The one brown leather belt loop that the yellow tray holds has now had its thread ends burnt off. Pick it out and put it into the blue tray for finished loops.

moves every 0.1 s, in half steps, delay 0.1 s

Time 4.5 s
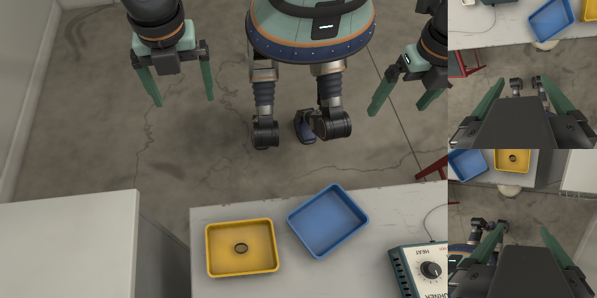C562 R475604327500600500400500493080e454558394 L570621328500600500400500493080e626573373

hold
R497506501497500501500
R494514504493502502500e480510512
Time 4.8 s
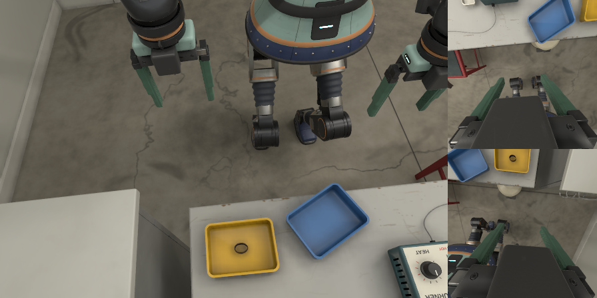C562 R475604327500600500400500493080e454558394 L571621328500600500400500493080e626573373

R487530510487502501500e456526526
R482548514480502503500e438540542
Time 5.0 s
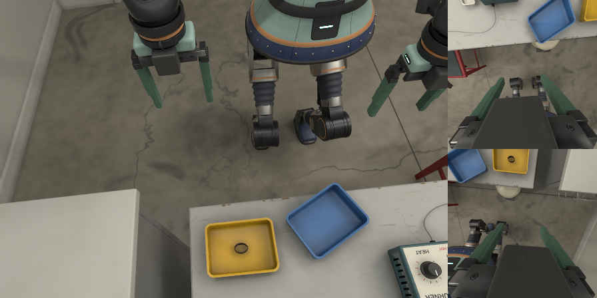C562 R474606328499600496400499494080e452559396 L571621328500600500400500493080e626573373

R476560517471502502500
R474564518466502500496
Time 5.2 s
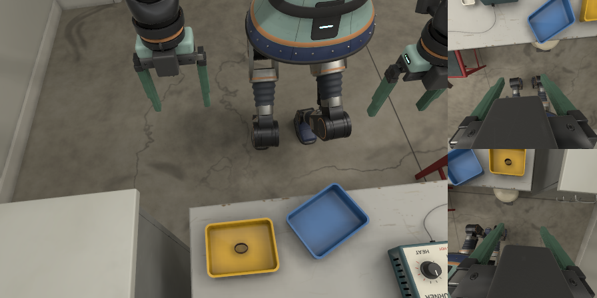C562 R472612330498599487400498495080e446563400 L570621328500600500400500493080e626573373

R474566518463502496500
R477566515463500496497
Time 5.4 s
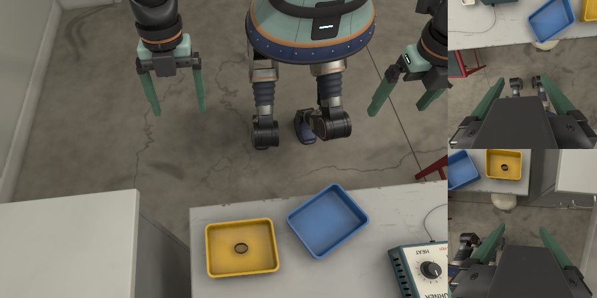C562 R469619332499596474400498496076e438570407 L571621328500600500400500493080e626573373

R482560508465498495500
R486554503466496493500
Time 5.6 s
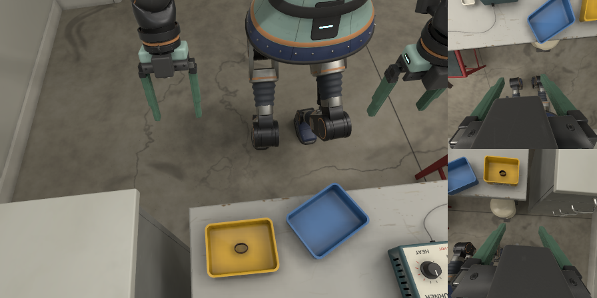C562 R467626333501592460400499495073e430582414 L570621328500600500400500493080e626573373

R488552497469496492496e483690521
R492554488467496491500e511684521
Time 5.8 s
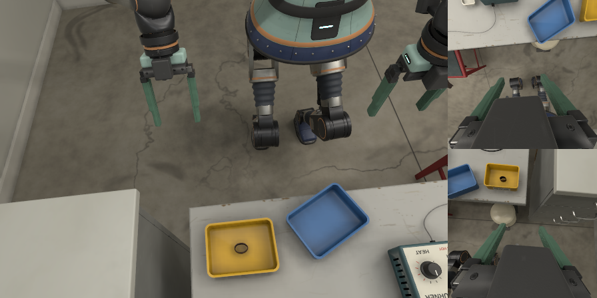C562 R466631333505586449400502493070e425601418 L570621328500600500400500493080e626573373

R498558473467494491493e528652528
R512554449471494491500
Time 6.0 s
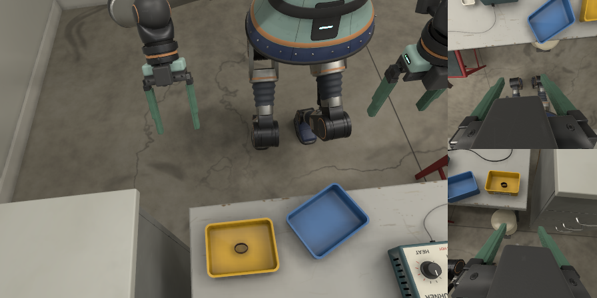C562 R465637331509578438400504491065e426621420 L570620328500600500400500493080e626573373

R524548434479494494496
R525530441490496498500e489466483
